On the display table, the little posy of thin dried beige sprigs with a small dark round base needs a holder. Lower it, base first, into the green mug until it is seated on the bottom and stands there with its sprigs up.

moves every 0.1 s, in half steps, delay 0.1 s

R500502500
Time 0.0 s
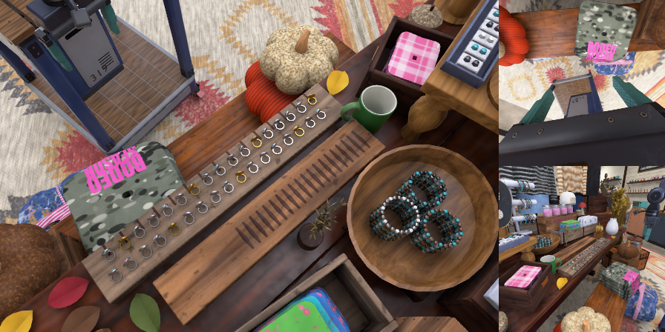C567 R420644374500600500437500423110e371493443

R519502487496500495500
R548502467490502489495
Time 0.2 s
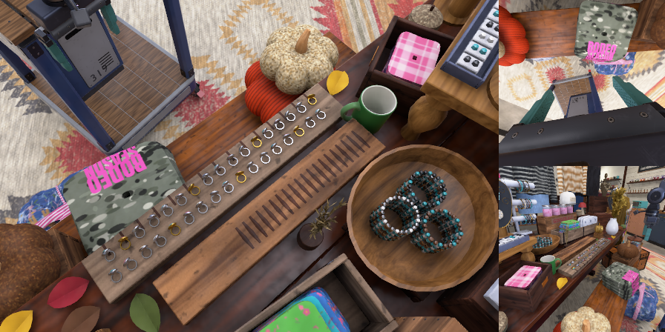C567 R420644374500600500437500423110e371493443

R583504445484502482500
R607504428479502475491
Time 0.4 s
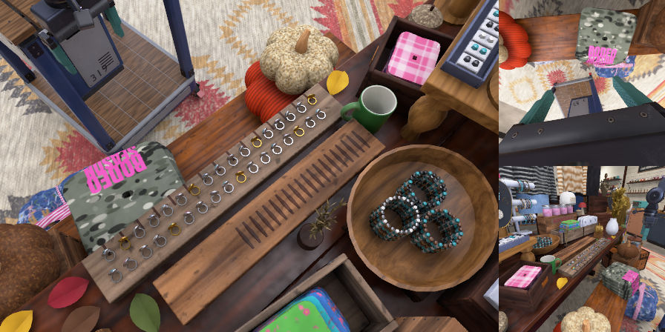C567 R426644370505600496436500423108e373494441

R624504416476502472500
R631502412473504471497
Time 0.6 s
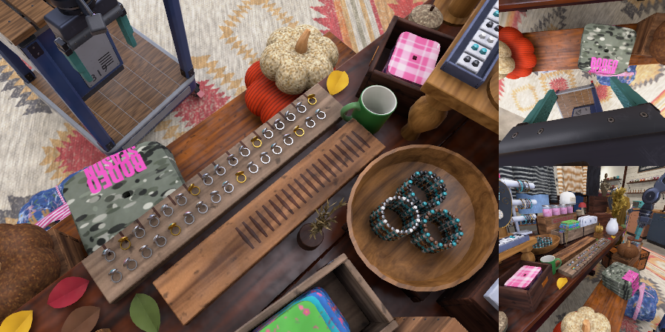C567 R432644366510599492436500423101e374494439

R634502409471504470500
R635500411470504468497
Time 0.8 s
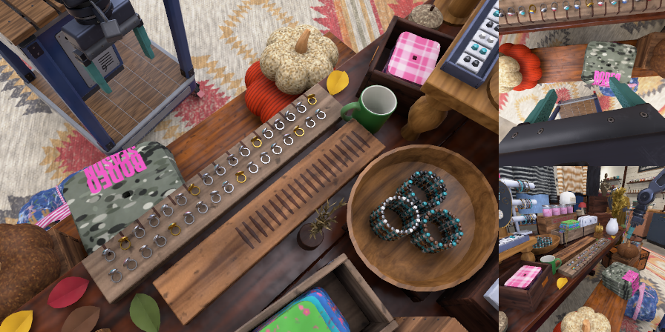C567 R442644359517597485435499424098e378496435

R635500411470504468500
R635500411472504467497
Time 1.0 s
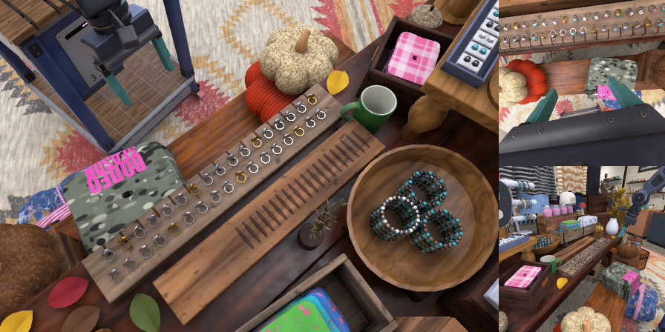C567 R453644352525594477434499425095e382498432

R635500411473504469500
R634500409472504467496
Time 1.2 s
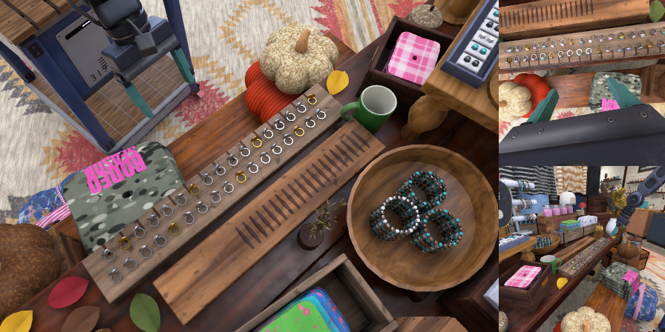C567 R466644343534589468433499426092e388502425

R635498411470502468500
R633498411470502466496
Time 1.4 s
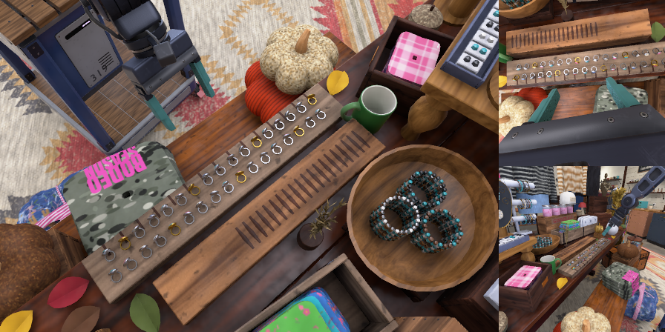C567 R474644337539584463432499426088e390504423

R624498416467504465500
R612500420466504461500
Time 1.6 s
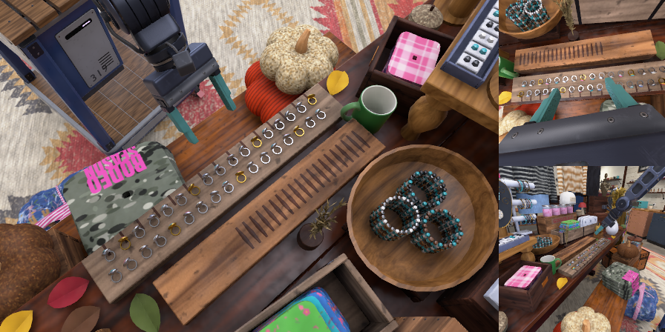C567 R487643329547575454432499427084e396509415

R607504424467504465500
R607508422473504469496
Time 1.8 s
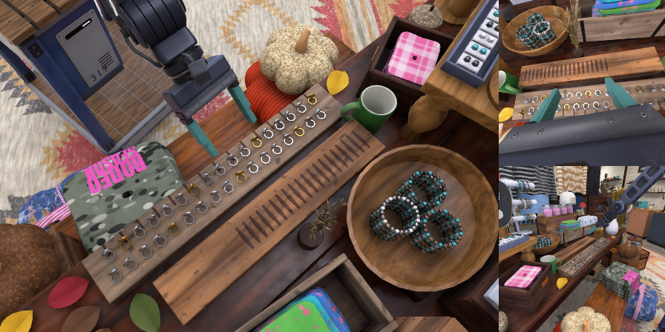C567 R495643323554566447431499428084e400514410

R609516421477502476500
R605522418480502479500
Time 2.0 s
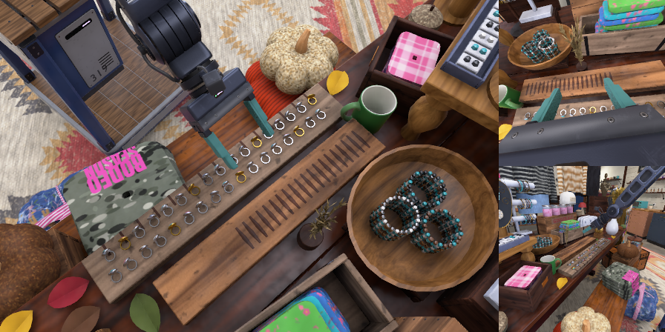C567 R502644318557560444430499428080e402516408

R592526427484502482500
R573526440487502485500
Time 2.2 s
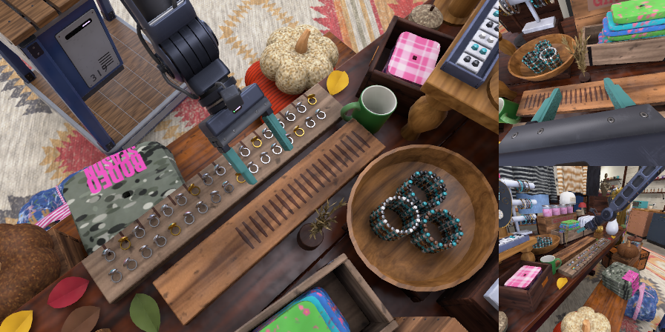C567 R512646310560553440430500429080e410525401

R549522456490502489500
R528514471
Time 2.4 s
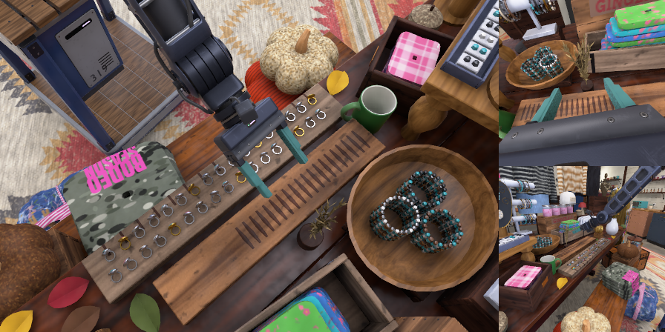C567 R516648306561549438429500429080e413530397

R515508487496500495500
hold
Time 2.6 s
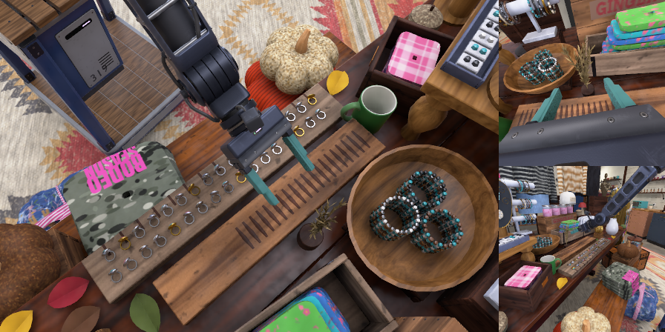C567 R518648305562547438429500429080e414531396

hold
hold
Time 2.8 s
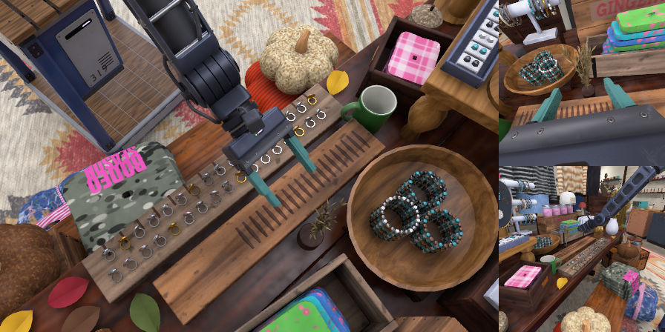C567 R518648304562547437429500429080e414531396

hold
hold
R498504501
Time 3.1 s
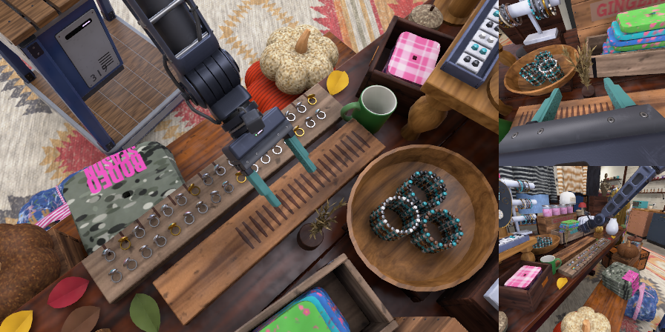C567 R518648304562547437429500429080e414532396

hold
hold
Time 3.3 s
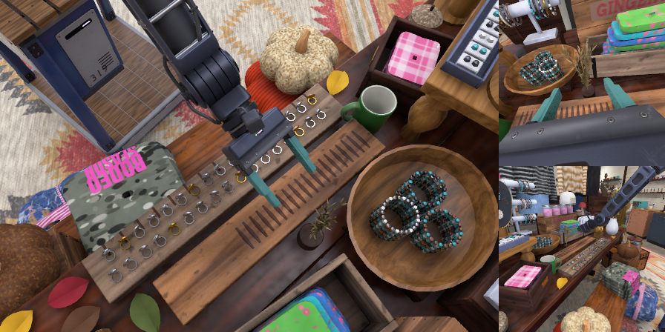C567 R518649304562547437429500429080e414532396

R500504500
hold
hold
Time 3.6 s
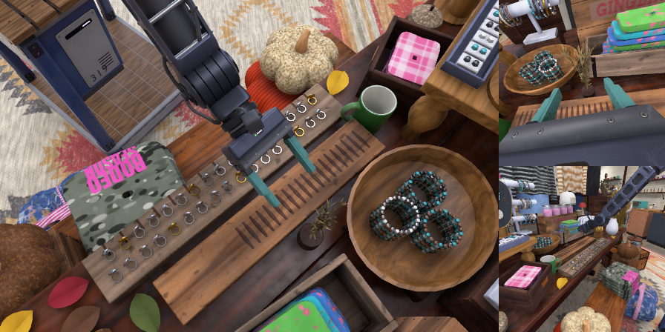C567 R518649304562547437429500429080e414532396

hold
R513518481
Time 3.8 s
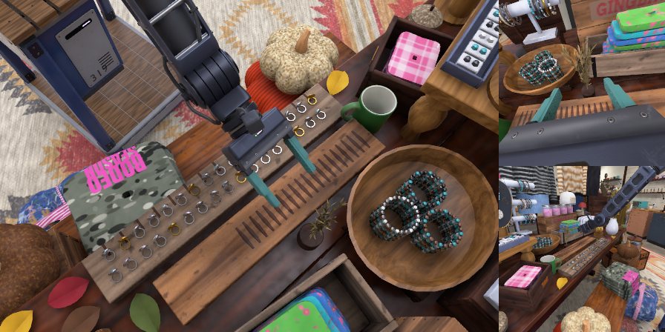C567 R518649304562547437429500429080e414532395

R528534463
R545550445
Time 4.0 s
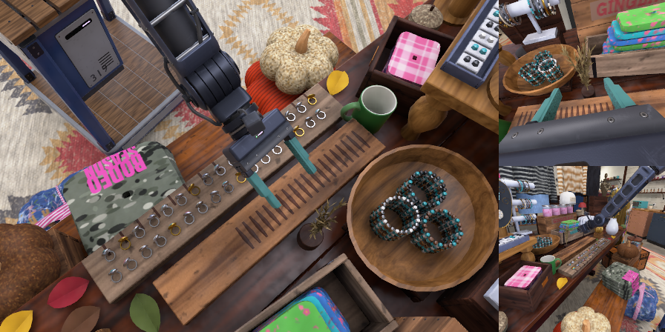C567 R519651302562547437429500429080e415534394

R553554438500500500495
R559554436
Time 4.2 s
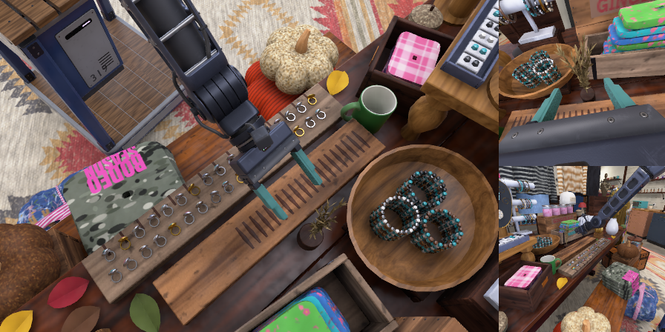C567 R522654299562547438429500429080e417537392

R559550438500500500481
R552542447
